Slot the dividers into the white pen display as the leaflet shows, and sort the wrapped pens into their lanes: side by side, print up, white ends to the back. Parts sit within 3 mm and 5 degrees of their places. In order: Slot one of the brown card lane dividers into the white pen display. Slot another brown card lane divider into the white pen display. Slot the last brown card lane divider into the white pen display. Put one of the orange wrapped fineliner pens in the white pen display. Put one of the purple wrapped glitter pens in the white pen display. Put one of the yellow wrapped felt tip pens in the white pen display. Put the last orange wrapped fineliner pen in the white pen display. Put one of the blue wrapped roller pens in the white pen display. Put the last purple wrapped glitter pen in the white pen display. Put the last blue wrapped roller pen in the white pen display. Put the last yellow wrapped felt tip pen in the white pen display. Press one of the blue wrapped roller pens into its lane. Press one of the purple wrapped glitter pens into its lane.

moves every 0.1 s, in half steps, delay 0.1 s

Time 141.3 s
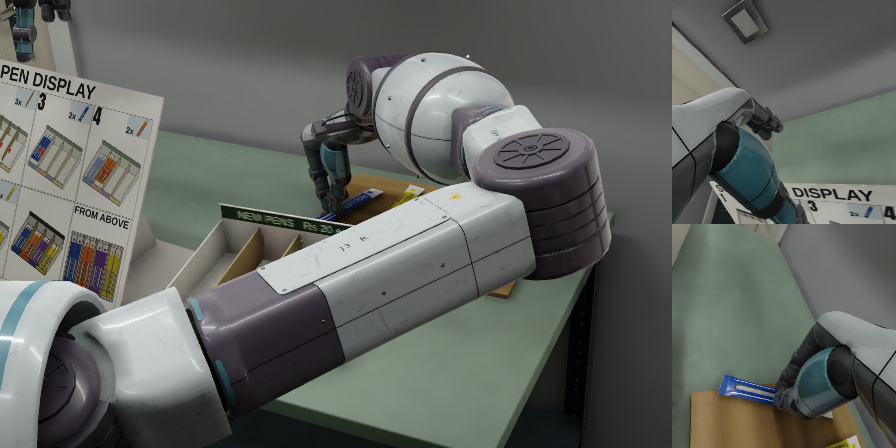C531 R487704604498600502454498589000t520550653i525565655m509555586e541634476 L394635602500600500491500400119t522514652i530370654m506370654e289622546

R495502513502522499500
R495502511500516500500
R497502507500508500500
hold
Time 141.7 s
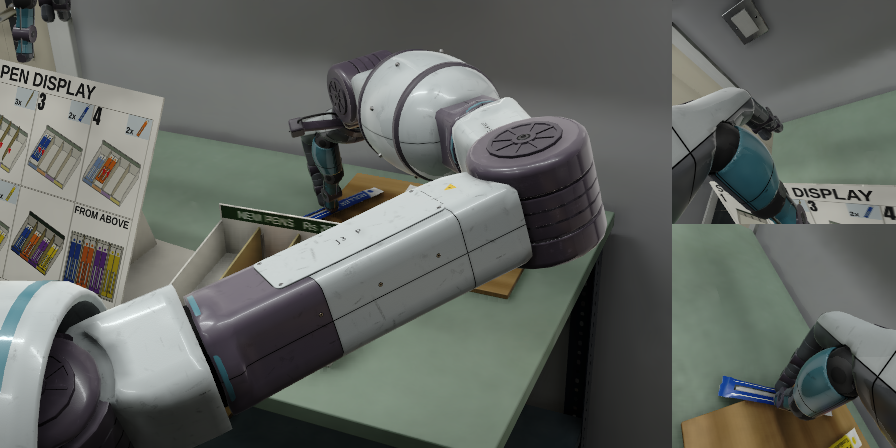C531 R486704607498600502467498594000t520550653i525565655m509555586e540633478 L394635602500600500491500400119t522514652i530370654m506370654e289622546

hold
R505502507500508500500
R507502514500516500500
R509502523502524499500
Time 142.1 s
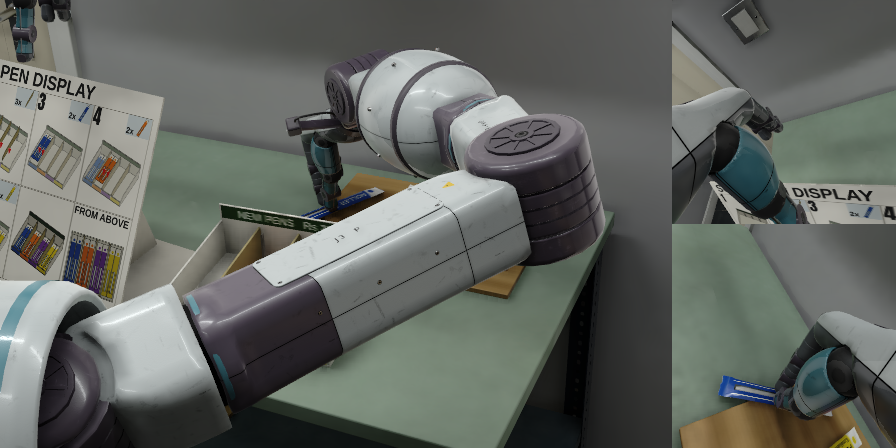C531 R486704607499600502471498596000t520550653i525565655m509555586e539632478 L394635602500600500491500400119t522514652i530370654m506370654e289622546

R511502526502528499500
R512502528500528500500
R512502528500528500500
R513502525502526499500
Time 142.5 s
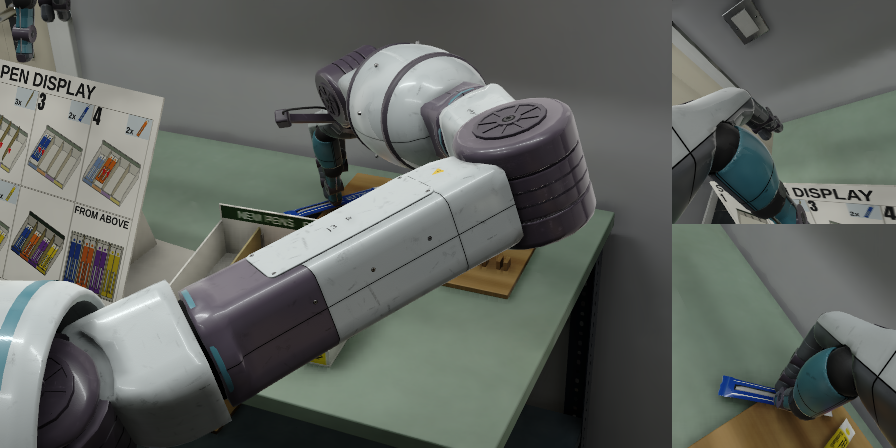C531 R488704613498600502489498599000t520550653i525565655m509555586e537629482 L394635602500600500491500400119t522514652i530370654m506370654e289622546

R510502522501522497500
R506502513
R502502506502504499500
R500502500
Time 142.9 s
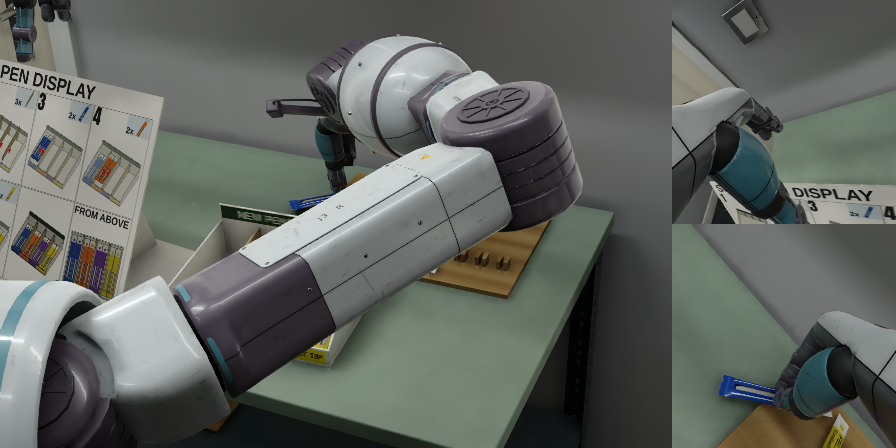C531 R490704616499600502501498600000t520550653i525565655m509555586e535627485 L394635602500600500491500400119t522514652i530370654m506370654e289622546

R500502500500500500500
R500502500
hold
hold
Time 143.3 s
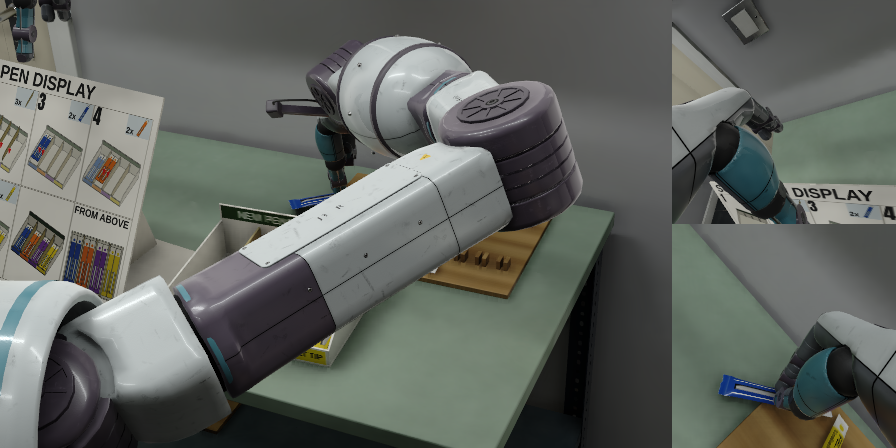C531 R490704616499600503502497600000t520550653i525565655m509555586e535627485 L394635602500600500491500400119t522514652i530370654m506370654e289622546

R500498500
R500496500
R497496499t502501499i500499499m500499502
R492498498500498500500t501491500i498510500m500499505
R482498495500492500500t501484500i497516500m500500507
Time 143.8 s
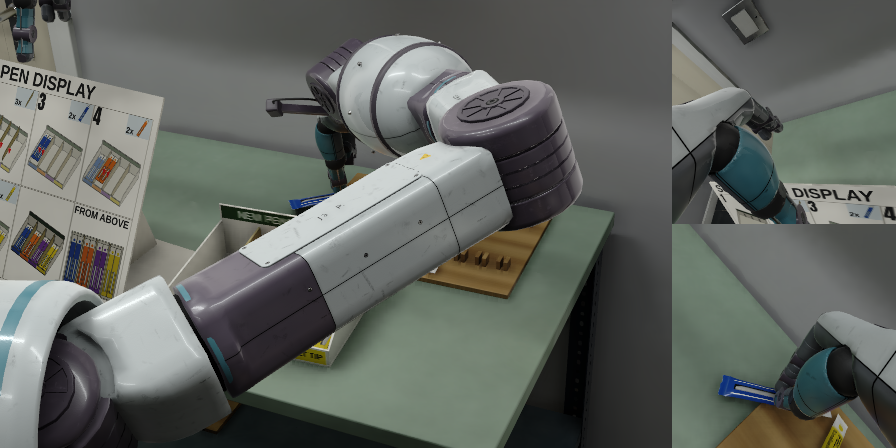C531 R490703616499600502501498600000t520550653i525566655m509554587e535627485 L394635602500600500491500400119t522514652i530370654m506370654e289622546

R475500493500488500500t501484501i498516500
R467500491500486500500
R462500490500484500500t500496500
R456500489500482500500i500501500
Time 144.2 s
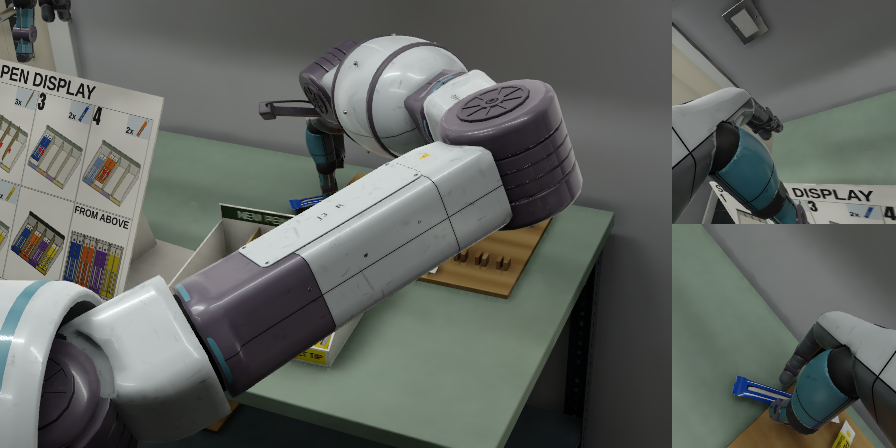C531 R484703615499600502493497600014t521534654i523582655m509555593e535627485 L394635602500600500491500400119t522514652i530370654m506370654e289622546

R458502488500482500500
R466502489500484500500
R475502493500488500500e501508502
R485500496
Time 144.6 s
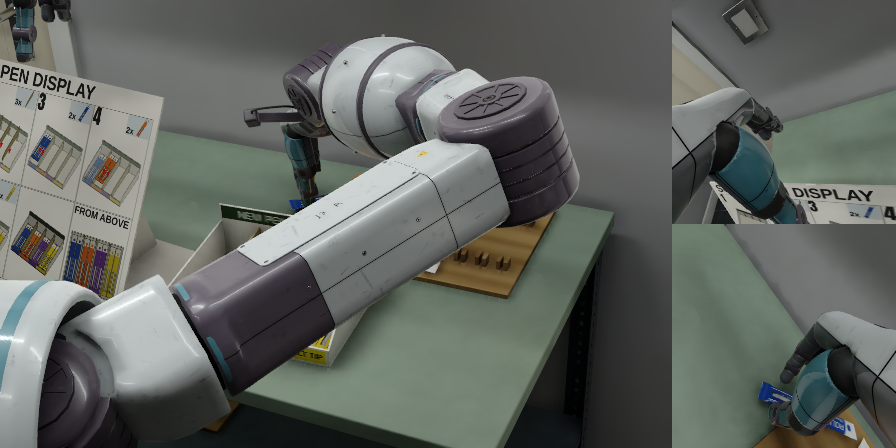C531 R477703612500600503481497598015t521534653i523583655m509555593e534627485 L394635602500600500491500400119t522514652i530370654m506370654e289622546

R496502498
hold
hold
R501508502498500501500
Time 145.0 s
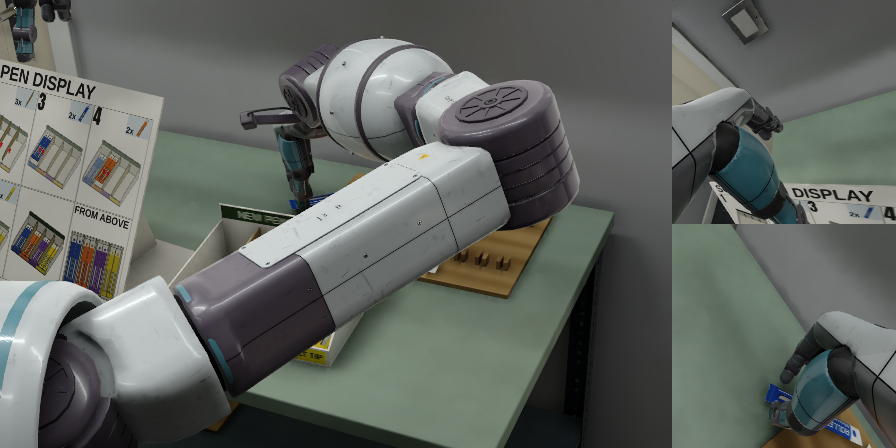C531 R476703612500600503480497598015t521534653i523583655m509555593e534627485 L394635602500600500491500400119t522514652i530370654m506370654e289622546

R501514504498502501500
R501518504
R501516502
hold
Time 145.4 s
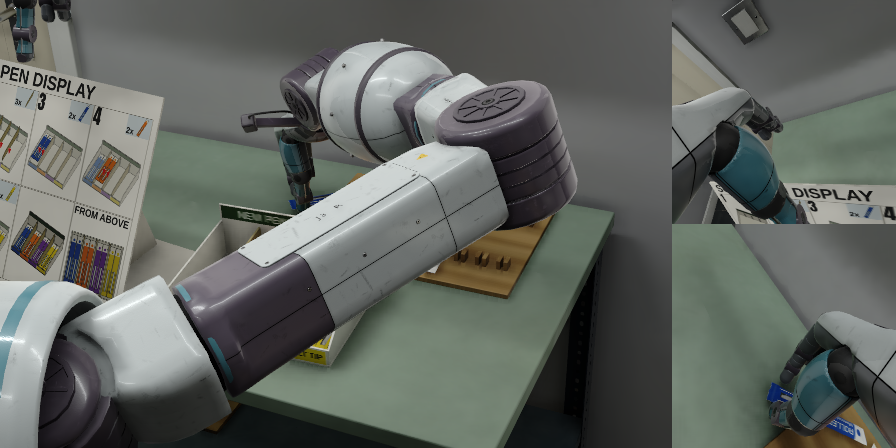C531 R476706613499600502481498598015t521534653i523583655m509555593e534628487 L394635602500600500491500400119t522514652i530370654m506370654e289622546

hold
hold
Rt500503500i500497500
Rt500505500i500495500
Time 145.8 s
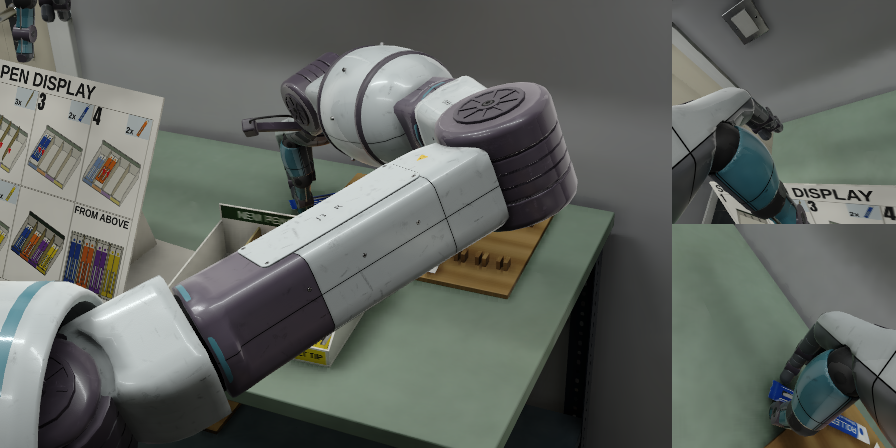C531 R476707613499600502481498598014t521534653i523582655m509555593e534628487 L394635602500600500491500400119t522514652i530370654m506370654e289622546

hold
Rt500504500i501495500
Rt500499500i500499500
Rt500505498i501494498m500500499
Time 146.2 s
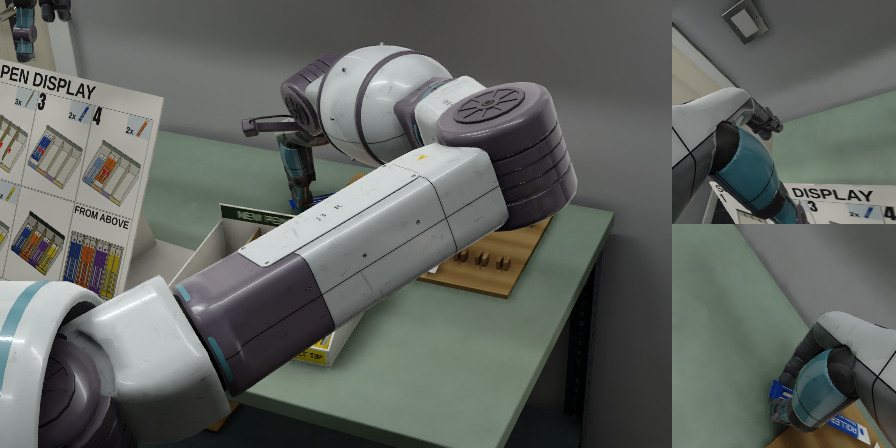C531 R476707612499600502481498598009t521537653i523578655m509555593e534628487 L394635602500600500491500400119t522514652i530370654m506370654e289622546

Rt501510497i502490497m500499496
Rt501515496i502487496
Rm500500496
Rm500500496
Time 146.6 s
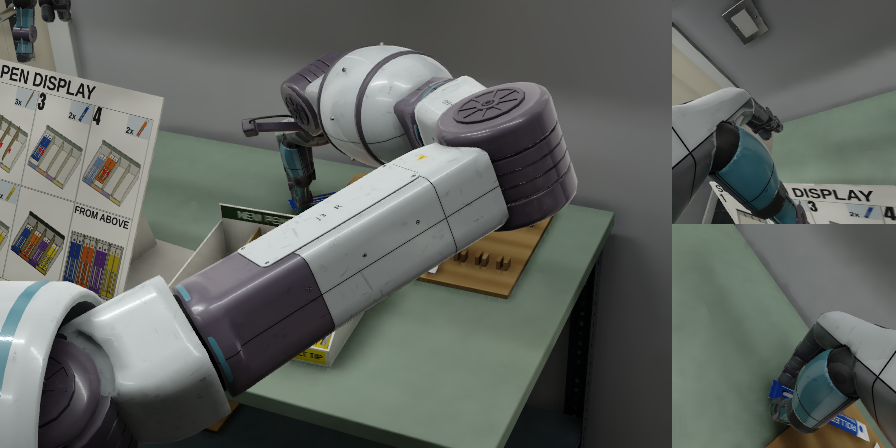C531 R476707613499600502481498598006t521539653i524577654m509554589e534628487 L394635602500600500491500400119t522514652i530370654m506370654e289622546

Rm500500496
Rt502513497m500500496
Rm500500496
R500488500
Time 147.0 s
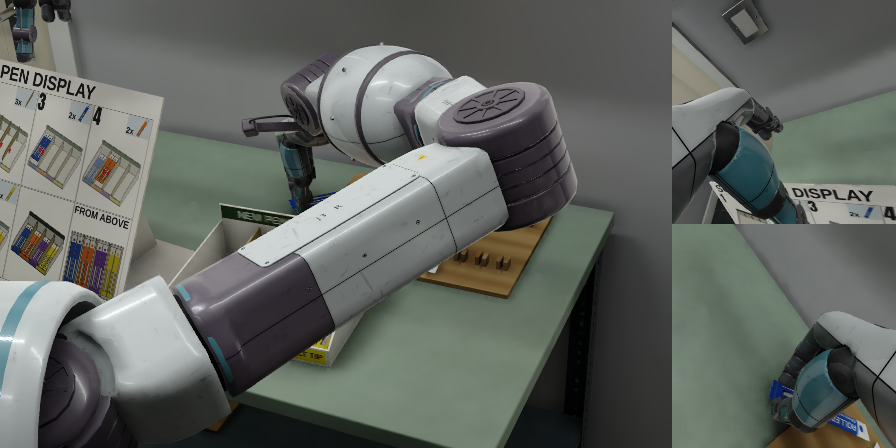C531 R476707613499600502481498598006t521539653i524577654m509554584e534628487 L394635602500600500491500400119t522514652i530370654m506370654e289622546

R500464500m500500496
R498436501
R499414503
R500406500t502513496m500501498e498472489
